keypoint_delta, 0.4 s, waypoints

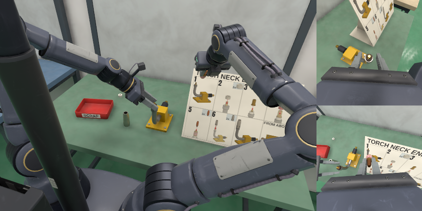R 177 356 695, -5 77 64, 100 0 7, 14. L -10 494 690, 71 70 9, 12 0 -99, 42. Base. Camera 662, 1 59 81, 100 -1 0

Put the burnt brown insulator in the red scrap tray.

R500500500507499501493499500 L500500500498501510501501490 B500500500
